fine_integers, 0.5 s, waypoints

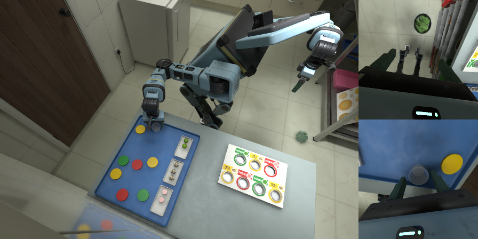R -141 -547 56, 0 0 -100, -83 -56 0, 64. L 431 -23 254, 0 0 -100, 0 -100 0, 110. Base. Camera 248 -914 1009, -27 43 -86, 85 52 0
-14128,-54716,5636,27744,-14716,-50,6439,43137,-2294,25421,31413,7,0,11000,0,0,0

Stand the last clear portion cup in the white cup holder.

-14158,-54708,4209,27721,-14672,-113,6439,43129,-2302,25428,31410,10,1,11000,-35,-17,-2
